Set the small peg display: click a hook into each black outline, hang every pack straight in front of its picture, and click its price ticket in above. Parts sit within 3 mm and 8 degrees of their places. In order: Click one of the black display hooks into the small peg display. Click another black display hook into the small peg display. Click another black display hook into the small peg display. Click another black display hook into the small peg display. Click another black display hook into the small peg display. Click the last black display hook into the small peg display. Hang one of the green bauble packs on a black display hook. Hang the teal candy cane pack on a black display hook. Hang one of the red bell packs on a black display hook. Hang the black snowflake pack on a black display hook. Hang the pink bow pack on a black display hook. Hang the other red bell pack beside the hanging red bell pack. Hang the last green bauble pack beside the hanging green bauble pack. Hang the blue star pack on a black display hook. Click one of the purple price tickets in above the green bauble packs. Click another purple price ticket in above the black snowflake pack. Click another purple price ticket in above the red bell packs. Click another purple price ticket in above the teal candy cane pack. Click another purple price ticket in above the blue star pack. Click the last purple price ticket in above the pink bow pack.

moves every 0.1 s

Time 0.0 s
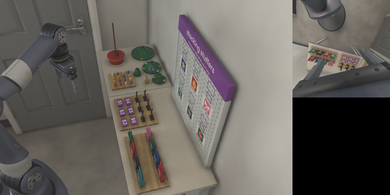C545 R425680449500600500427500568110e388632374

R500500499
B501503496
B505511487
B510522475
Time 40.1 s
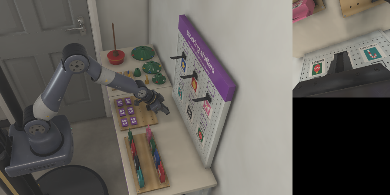C545 R531754479562577514479499598015e435651455

R526479468504502482500
R527481467503503482500
R527483466503503482500
R527485466503502482500
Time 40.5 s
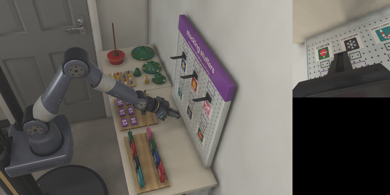C545 R543746465581557515483500598015e437651449

R527486466503501482500
R526489468503501482500
R524492470503500481500
R522497474503499481500
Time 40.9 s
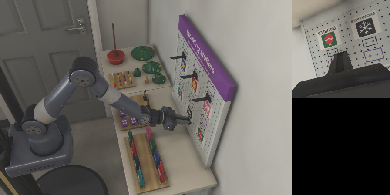C545 R555742452593532516483500598015e445657442

R520500477503498482500
R517504482503498483500
R513508487503497483500
R510509493503496486500
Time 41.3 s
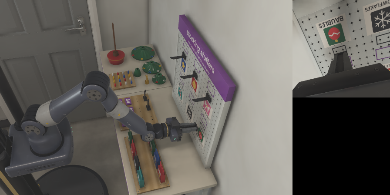C545 R562745445597508521479500598015e455670436

R508508497502497490500
R507504500501498495500
R505501501501499498500
hold
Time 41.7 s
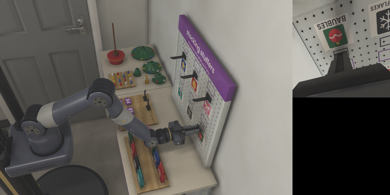C545 R565747445597500524476500597015e460677434

hold
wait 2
R502499500
R504499501
R506499501
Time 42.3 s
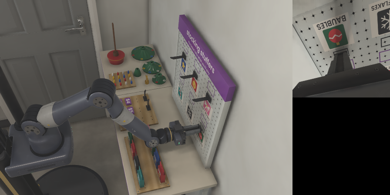C545 R566747445597501524476500597015e461678435

R507498502
R511499503
R514499503
R515499503
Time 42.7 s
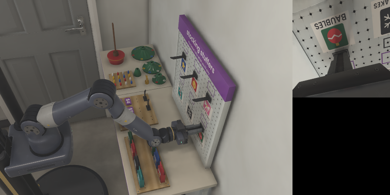C545 R568747446597501524476500597015e461679435

R516499504
R511499502
R506499501
R501499500
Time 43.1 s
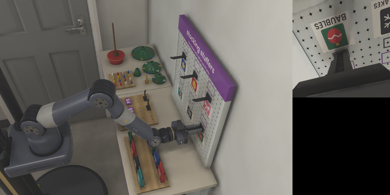C545 R568747446597501524476500597015e461679435

R498499499
R498499499
hold
hold
hold
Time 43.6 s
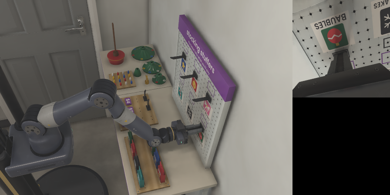C545 R568747446597501524476500597015e461679435

R498499500500500500529
hold
R499499500
hold
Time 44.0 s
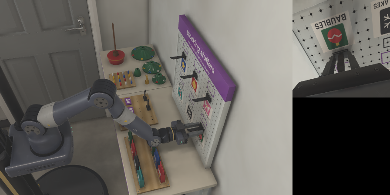C545 R568747445597501524476500597043e461678435

hold
hold
R498499499
R494498498499500501500
R487495497499500504500
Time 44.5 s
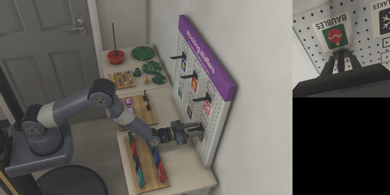C545 R567747445597502524476501597044e461678435

R477492494498501507500
R469488493498501510500
R468481495497502513500
R470475500497504514500
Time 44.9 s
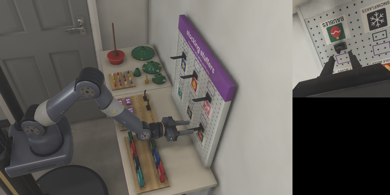C545 R554740443596519521479500598044e451664434

R471471510497505515500
R473471521497505516500
R473475532497503517500
R472483539498501516500
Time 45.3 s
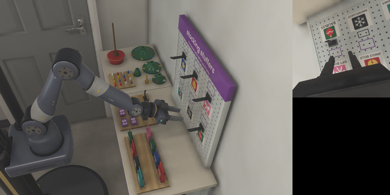C545 R542730453590542514484500599044e432647441

R473492543499499516500
R474498546499498516500
R474503548498497516500
R474508550498496516500
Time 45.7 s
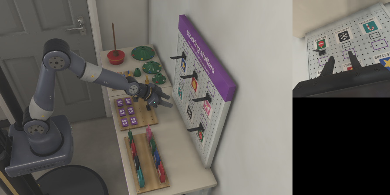C545 R531729474577562515481499598044e421641448

R475513549498496517500
R475515547498496517500
R476518546497496517500
R477521543496496517500
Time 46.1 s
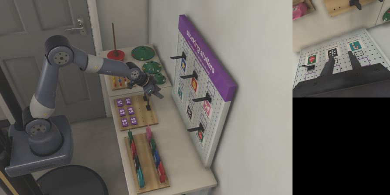C545 R521736494558580516476498597044e421643456

R479524540496497518500
R480526537496497518500
R481529532495498518500
R483530528495499517500
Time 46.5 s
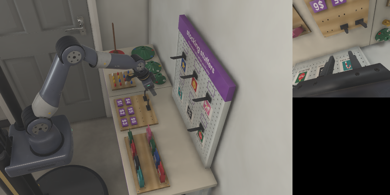C545 R513749510534593511474498597044e428649466

R485532523495499517500
R487533518494500518500
R490532512494501517500
R492531508495502515500
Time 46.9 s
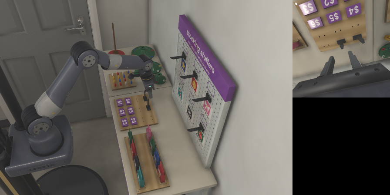C545 R508763517509600502475500597044e438662476

R494523503497501511500
R496514500498501507500
R497506499
hold
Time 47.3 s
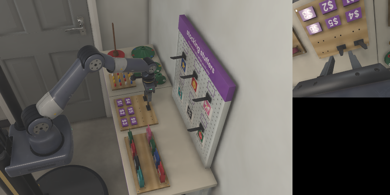C545 R506769518500600499476501597044e443669479

R499499499500500500500
hold
hold
R500506499500500500482
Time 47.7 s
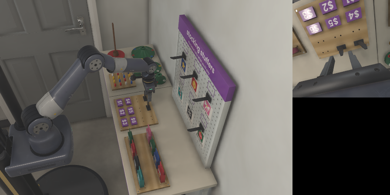C545 R506769518500600499476501597043e444670479

R500515499
R500526499
R500534498
R500535498
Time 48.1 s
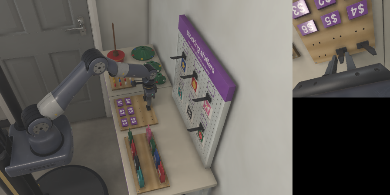C545 R507782518499600499476501597026e447675481

R499530499
R499519499
R499508499
R500502499
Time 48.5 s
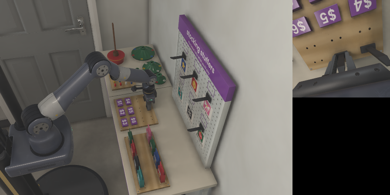C545 R507789518499600499476501597026e449680483

R500500499
hold
R499500499500500500474
hold
hold
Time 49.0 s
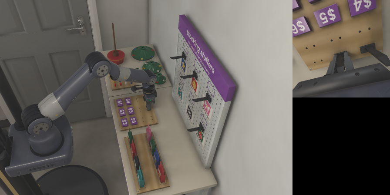C545 R507789518500600499476501597019e449680483

hold
R500499498
R500495498
R500490499500500499500
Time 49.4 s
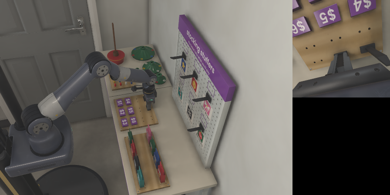C545 R507789518499600499476501597015e449680483

R500482499501499498500
R501477498502499496500
R503477497504499493500
R506480496506499490500
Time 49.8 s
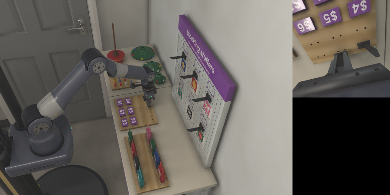C545 R508781518506600502475499597015e446673480

R510483494508498487500
R513485491509499485500
R515485487509500484500
R517484484508500483500
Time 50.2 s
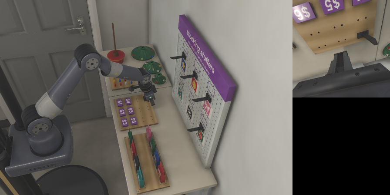C545 R512775515523596513473493596015e441663474

R519483481508501483500
R520483480507502483500
R522483478506502483500
R523483478506502482500
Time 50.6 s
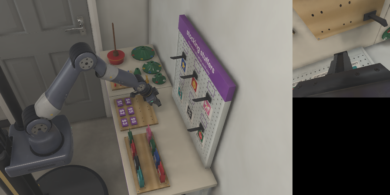C545 R522767506550584523472490596015e439658467

R524483477506503482500
R524483477505503482500
R524483477504503482500
R523483476504503482500
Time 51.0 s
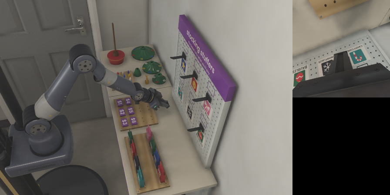C545 R533760497571565527473490596015e440657462

R523484476503503482500
R522485479503502482500
R522486481503503481500
R520487483502503482500
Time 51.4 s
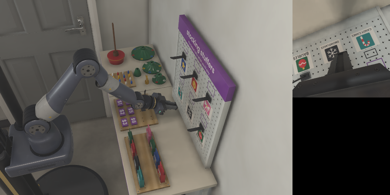C545 R541754488585546527474492596015e445660459

R519487485501502481500
R517488487501502481500
R514490490502502482500
R512491494501501483500
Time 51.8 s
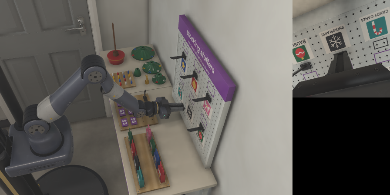C545 R550749482596517524476497597015e451667458

R512493497501500486500
R511495499501500489500
R507497500500501494500
R505498500500501497500
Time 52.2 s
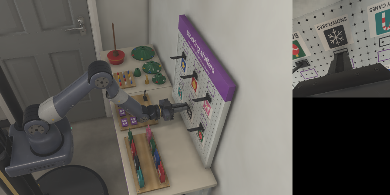C545 R555747482597502524476500597015e456674458

hold
R500500500
hold
hold
R501499500500499500500
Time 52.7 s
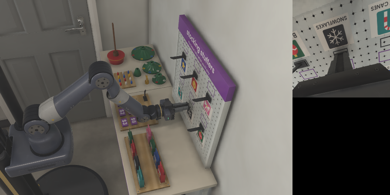C545 R556747482597500523477501597015e456675458

R503499500
R506499500
R507498501
R512498503
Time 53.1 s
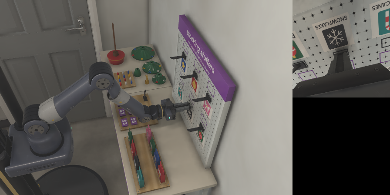C545 R557747482597500524476501597015e457675458

R518498504
R522499505501500500500
R523499505
R518499504
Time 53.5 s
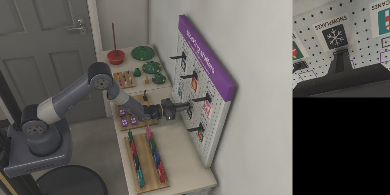C545 R558747482597501523477500597015e457676459

R503503500500500500500 B500500500
hold
hold
hold
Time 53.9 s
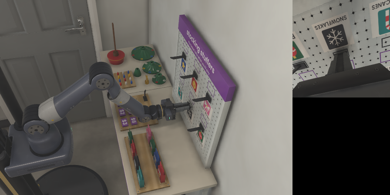C545 R558747482597500523477499597015e457676458

hold
R504502500
R502502500
R501501500
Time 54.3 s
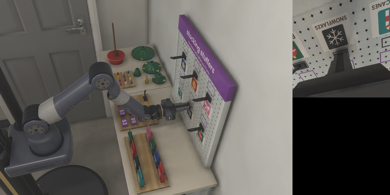C545 R558747482597500523477500597015e457676458

R500501500
R500500499
R501500500499500501500
R503500500499499501500
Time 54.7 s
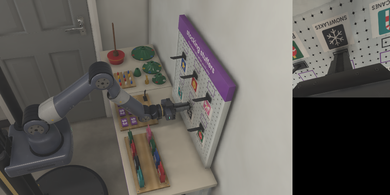C545 R558747482597501523477500597015e457675458

R504500501
hold
hold
R502500501
R501500500
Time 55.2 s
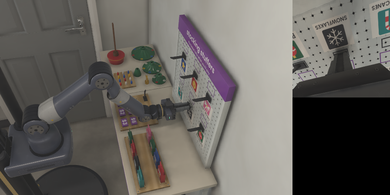C545 R558747482597501524476500597015e457675458

R499500500
R498500499
hold
hold
hold
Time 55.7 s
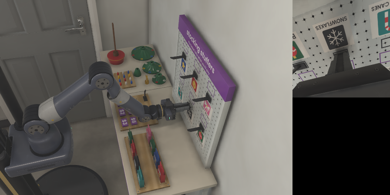C545 R557747482597502524476500597015e457675458

hold
R497497499
R495495499
R495494498500500499500
R497495498
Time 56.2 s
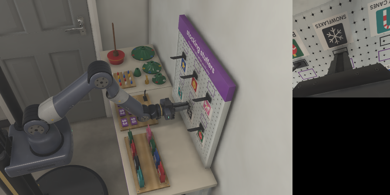C545 R556746482597501524476500597015e456674458

R501497499
R504498501
R504499501
R503499500
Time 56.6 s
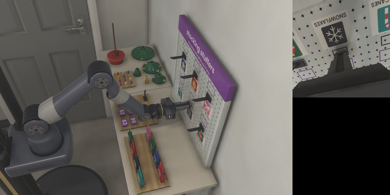C545 R557745482597501524476501597015e456674458

R502499500
hold
hold
R500499499
R498499499
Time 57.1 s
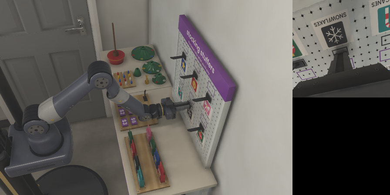C545 R557745482597501524476501597015e456674458

R496499498
R494499498
hold
hold
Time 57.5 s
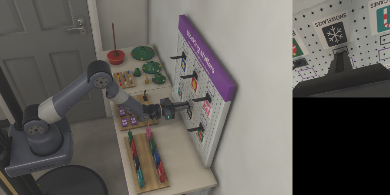C545 R556745482597501524476501597015e455673458

hold
R499502499
R499505499501501499500
R500503499
R501500500
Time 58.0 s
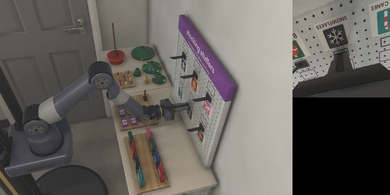C545 R556747482597500523477500597015e456675458

hold
hold
hold
R500499500499499500500
R501498500
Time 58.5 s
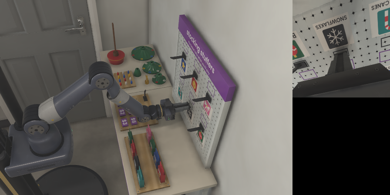C545 R557747482597500524476501597015e456675458

R503498500
R504499501
hold
hold
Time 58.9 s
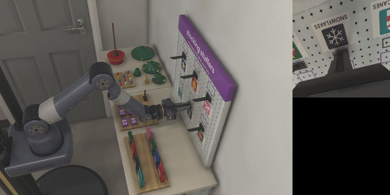C545 R558747482597500524476501597015e457676458

R499499499
hold
R501499499
R506499501
R510499502
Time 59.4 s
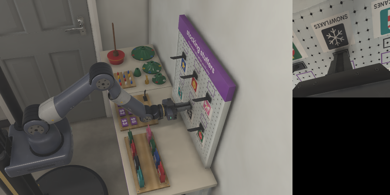C545 R559747482597500524476501597015e457676458

R513499503
R515499503
R511499502
R505499501
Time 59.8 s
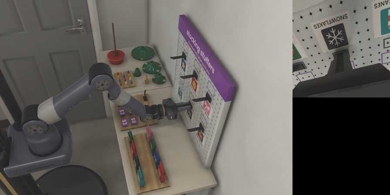C545 R559747483597500524476501597015e457677458

R501499500
R497499499
hold
hold
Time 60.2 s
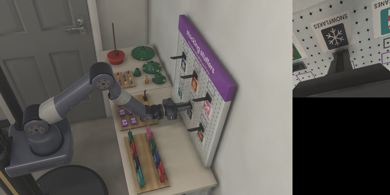C545 R559747483597500524476501597015e457676458

hold
hold
R498499499500500500529
hold
R494498498500500501500
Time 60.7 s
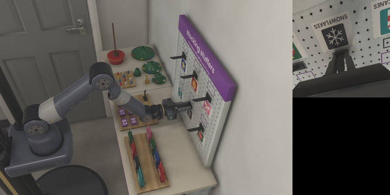C545 R559747482597501524476501597025e457676458

R489496497499500503500
R480493495498500507500
R472492493498500510500
R468492493499500512500
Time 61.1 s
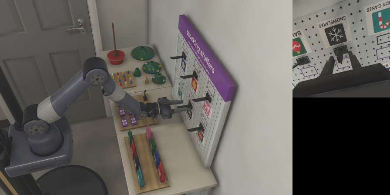C545 R551745481597510524476501597044e451667457

R469494495499500515500
R473497501499499517500
R477500506500499517500
R478503513500499518500
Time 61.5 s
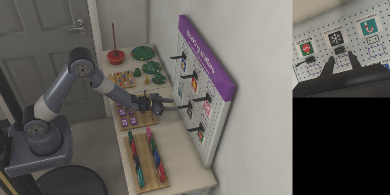C545 R539744481591533524476496597044e439654455

R477504519500498518500
R477505523499497518500
R477507527499496518500
R477509531499496518500
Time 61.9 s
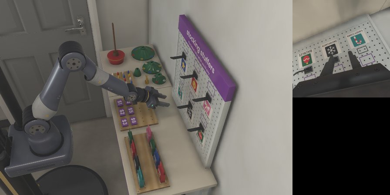C545 R531746489580554527474491596044e432649457

R476510534498496518500
R477511536497496517500
R476512540496495518500
R477513539495496517500
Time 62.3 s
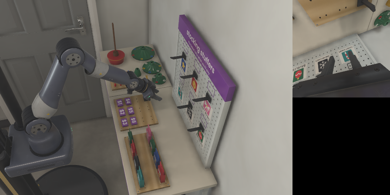C545 R520751506559576528471487595044e429649463

R478514539495496517500
R479515538494497517500
R480515536493497517500
R481515533492498516500
